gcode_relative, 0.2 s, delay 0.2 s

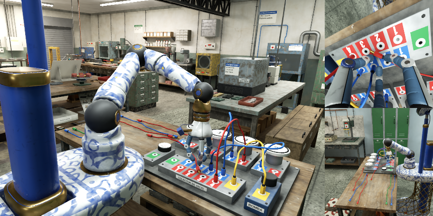R 332 -210 950, -9 -6 -99, 78 61 -11, 28, tips 0 -22 147, 19 11 147, -19 12 147. Base. Camera -372 -610 1363, 74 62 -26, 64 -76 3

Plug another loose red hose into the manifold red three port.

G91 G1 X-2.7 Y-1.6 Z-5.2 A0.0 B0.0 C0.5 S28.4
